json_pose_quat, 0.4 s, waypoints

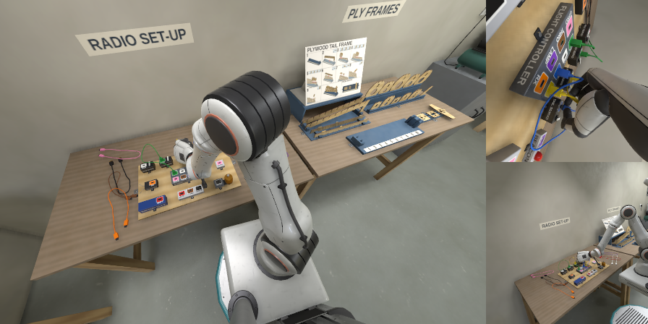R 618 244 56, 79 -37 -50, 37 92 -9, 0, tips 19 50 157, 27 76 157, 9 65 88, -14 61 79, -32 60 72. Base. Camera 11 139 714, 57 -15 -81, -25 -97 0
{"arm": {"position": [0.618, 0.244, 0.056], "rotation": [0.483, 0.143, 0.854, -0.134], "gripper": 0.000, "thumb": [0.019, 0.050, 0.157], "index": [0.027, 0.076, 0.157], "middle": [0.009, 0.065, 0.088], "ring": [-0.014, 0.061, 0.079], "little": [-0.032, 0.060, 0.072]}, "base": [0.000, 0.000, 0.000]}

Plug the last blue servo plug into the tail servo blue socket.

{"arm": {"position": [0.618, 0.244, 0.055], "rotation": [0.480, 0.099, 0.865, -0.107], "thumb": [0.028, 0.079, 0.140], "index": [0.031, 0.053, 0.142], "middle": [0.009, 0.064, 0.088], "ring": [-0.014, 0.062, 0.078], "little": [-0.031, 0.060, 0.072]}}
